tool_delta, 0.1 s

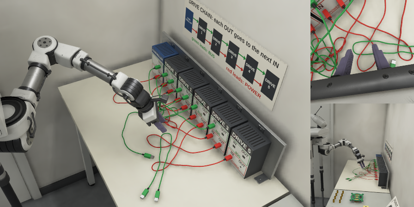R 39 951 910, 51 86 4, 8 0 -100, 44. Base. Camera 1053, 1 68 74, 100 -1 0

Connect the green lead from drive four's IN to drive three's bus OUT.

R451531494489499516500
